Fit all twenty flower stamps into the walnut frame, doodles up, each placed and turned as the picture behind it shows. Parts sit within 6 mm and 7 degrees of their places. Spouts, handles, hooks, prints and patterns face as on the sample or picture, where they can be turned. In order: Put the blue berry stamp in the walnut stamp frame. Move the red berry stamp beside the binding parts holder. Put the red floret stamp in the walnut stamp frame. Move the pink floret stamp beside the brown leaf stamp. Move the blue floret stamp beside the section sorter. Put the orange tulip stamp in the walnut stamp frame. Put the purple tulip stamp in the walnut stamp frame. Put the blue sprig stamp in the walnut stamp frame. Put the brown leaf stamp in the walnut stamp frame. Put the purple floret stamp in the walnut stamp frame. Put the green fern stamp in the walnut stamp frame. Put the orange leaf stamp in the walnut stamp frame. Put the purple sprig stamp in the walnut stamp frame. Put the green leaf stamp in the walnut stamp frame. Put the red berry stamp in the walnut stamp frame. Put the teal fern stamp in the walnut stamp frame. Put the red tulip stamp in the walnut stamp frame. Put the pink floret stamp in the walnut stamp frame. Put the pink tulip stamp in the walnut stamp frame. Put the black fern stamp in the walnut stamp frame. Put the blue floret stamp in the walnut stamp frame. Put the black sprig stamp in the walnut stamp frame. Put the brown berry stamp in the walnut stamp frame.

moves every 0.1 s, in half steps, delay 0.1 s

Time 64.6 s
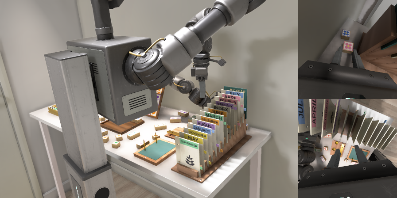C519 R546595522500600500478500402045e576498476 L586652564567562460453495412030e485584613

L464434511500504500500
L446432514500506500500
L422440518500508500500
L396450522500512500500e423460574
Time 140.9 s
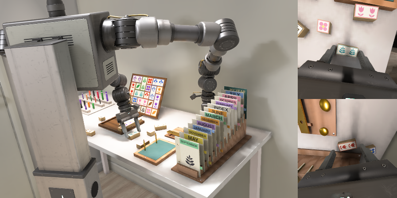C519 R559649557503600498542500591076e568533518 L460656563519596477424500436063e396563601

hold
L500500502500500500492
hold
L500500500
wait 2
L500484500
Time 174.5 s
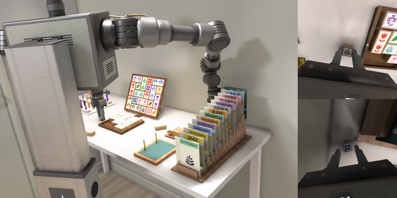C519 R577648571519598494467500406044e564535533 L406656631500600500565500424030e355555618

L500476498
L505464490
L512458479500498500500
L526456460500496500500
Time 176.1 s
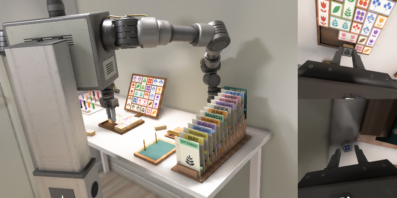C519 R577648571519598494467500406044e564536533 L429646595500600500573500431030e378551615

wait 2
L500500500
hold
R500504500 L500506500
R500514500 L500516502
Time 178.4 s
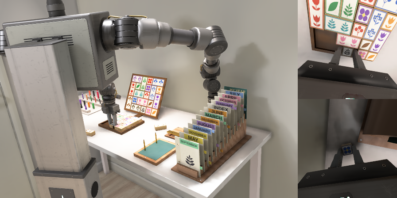C519 R577656571519598493466500406030e562541536 L429654596500600500572500431034e378557613

R485462505500494502500 L500488498476498474500
R469466507498486504500 L505496494
R447474511497474506500 L513500489496500496500
R426486517495460508500e496482516 L515500487
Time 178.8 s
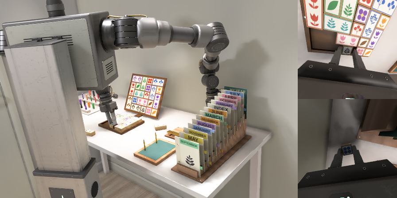C519 R574649572518598494471499404030e563537534 L429653595514598487572480433034e366558615

R399492524495448510500e489488533 L509486493
R377492530495440510500e482494544 L496470500500498500500
R364492533495434510500e477498550 L482462500500490502500
R364494533497432510500e470502557 L469466493500478504510
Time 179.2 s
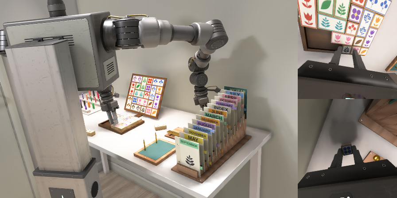C519 R552647577514599497510495401030e560534542 L431649594514598486572480434034e366556616

R366496531497432510500e466504561 L447472483497458510500
R366498531499434510500e457506568 L424476475497438514500
R366498531499434510500e451506572 L397482466496418516500
R366494531501432508500e445506571 L379486462498404518500e427494507
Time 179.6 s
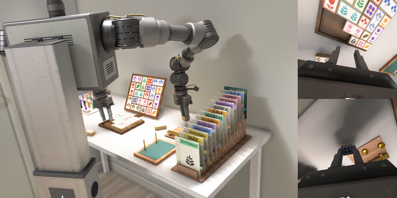C519 R525646584508600500554496416030e552535555 L419643590512599489591485461044e355556618

R366494531501432508500e439508572 L369490459498396518500e431484507
R366494531503432506500e433508572 L369492457500394516500e443470511
R368494532503434506500e425508571 L375494458500396516500e445478505
R368494534505434507500e419506569 L379494460501400514500e446490497
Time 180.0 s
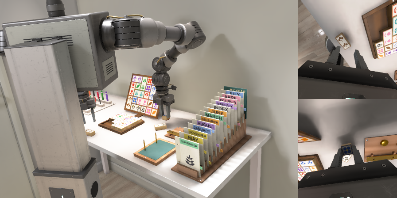C519 R502645589503600503583499445030e542536566 L397642583507600495598494521044e344553619

R368494532505434507500 L397498466503414510500
R366492531506432505500 L416500472503432508500
R366490533508432503500 L444502481501454506500e478500496
R366492533510434503500 L465504489502470504500e492494499
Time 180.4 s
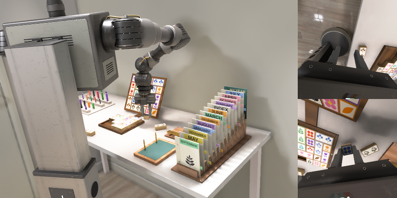C519 R472644597496600507600504494030e520538583 L375641576501600499566500575044e333553618

R368492532510434503500 L484506494e502494502
R370492532510434503500 L496510498e506496503
R372492532512436503500
R377494530512438501500 L500502502500500500500
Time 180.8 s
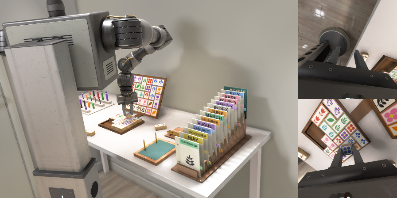C519 R445642603491599511592504540030e499537591 L371642575500600500559500581044e334552618

R395498524510448501500
R418500518508458501500e422494513 L500500500
R447506513506472501500e445498507
R467512509506482501500e470508501
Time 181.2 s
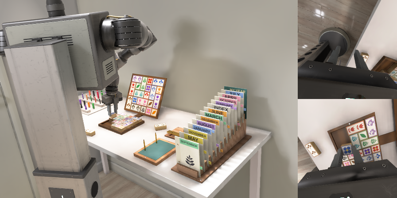C519 R426642608486598513573501569030e483537594 L371642575500600500559500581044e333552618

R485518505e484516498
R496520502
R500514500
hold
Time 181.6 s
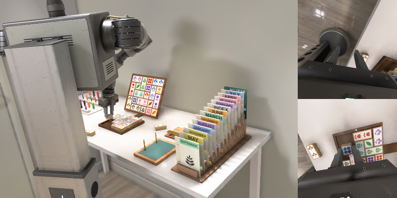C519 R423646609485598514569500572030e481540593 L371642575500600500559500581044e333552618

hold
hold
R500514498
R500526498
R500534498e503538490
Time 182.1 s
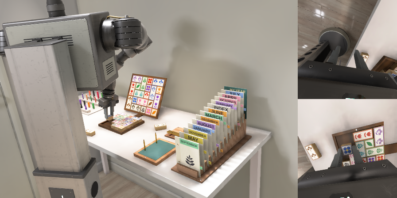C519 R423647609485598514569500572030e481540593 L371642575500600500559500581044e333552618

R502532498e507542489
R504524496e507534491
R504514496500500500510
R504506498500500500504
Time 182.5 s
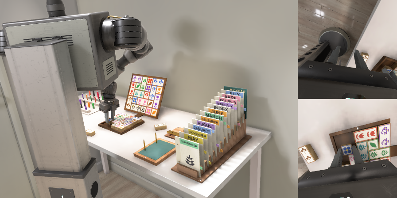C519 R423653608485598514569500572030e482548591 L371642575500600500559500581044e333552618

hold
R500500500
hold
hold
hold
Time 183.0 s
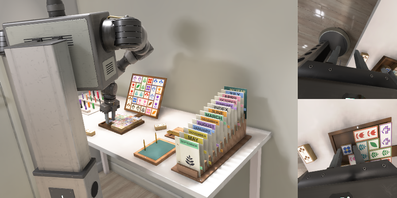C519 R423654608485598514569500572034e482548591 L371642575500600500559500581044e333552618

hold
R502492498516504483500e470500501
R502484498529508471500e446510499
R500486502524506476500e454512498
R503494508
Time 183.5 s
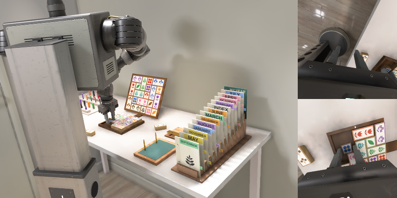C519 R424652608499596527570482569034e475549591 L371642575500600500559500581044e333552618

R511502511
R515500511
R509484507
R500466500500502500500
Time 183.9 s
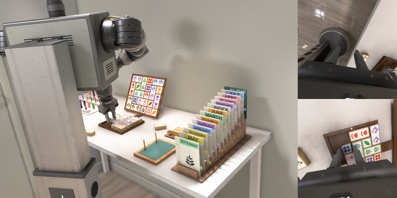C519 R426652610500596527570481568034e476549591 L372642575500600500559500581044e333552618

R501460494500510502500
R511466491499522506540
R529478489497540510540
R542486484494556516538
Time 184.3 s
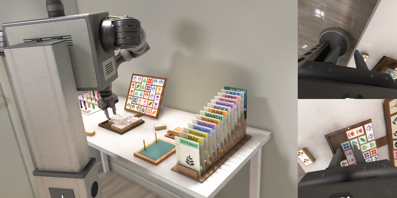C519 R427645609500596527577483561045e478546592 L371642575500600500559500581044e333552618

R554496479494576522500
R561502476494590524500
R565506472492598523500
R567508472492600521500
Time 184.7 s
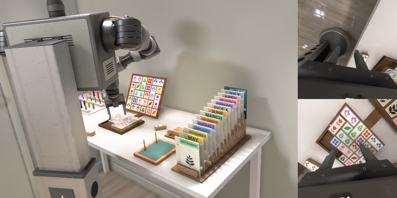C519 R439644604500597522600500504076e495550589 L371642575500600500559500581044e333552618

R567510472492602519500e571526471
R567512472492602519500e569522468
R567510472492602519500
R567510472492600517500
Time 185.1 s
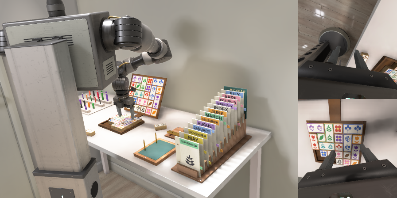C519 R451646599500598518583510445076e506554584 L371642575500600500559500581044e333552618

R567508472492602515500
R565508472493600513500
R567506472493602511500e557494469
R567504474491602511500e557484471
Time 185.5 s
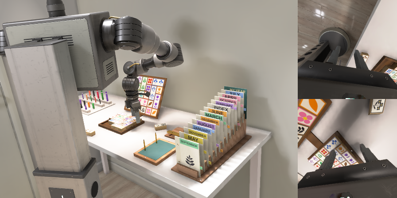C519 R465648594500599513526512404076e520559575 L371642575500600500559500581044e333552618

R567500474491602511500e558488465
R565500472491602509500e559502455
R565498472493600507500e555500455
R567498472493602505500
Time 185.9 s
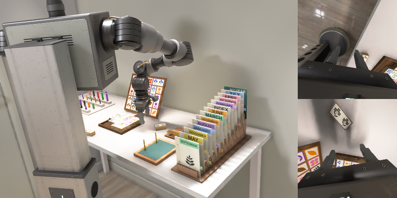C519 R479648588500600507449506414076e534557566 L371642575500600500559500581044e333552618

R565498472491600505500
R561498474492594503500e546488460
R552496479494580501500e537476475
R542496484496566502500e528478481
